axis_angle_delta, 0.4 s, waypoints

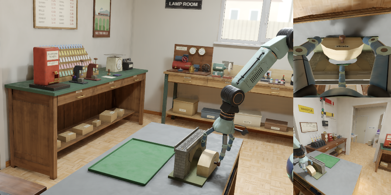R 415 244 114, 13 -3 -99, 63 78 6, 115, tips 0 -66 147, 57 32 146, -57 33 147. Base. Camera 307 1547 615, 32 -92 -22, -94 -34 6

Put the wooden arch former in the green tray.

position: 1.2 -0.2 -6.1; rotation: 0.30 -0.79 0.53 0.8; gripper: 11.5; thumb: 0.0 0.0 0.0; index: 0.0 0.0 0.0; middle: 0.0 0.0 0.0
base: 0.0 0.0 0.0
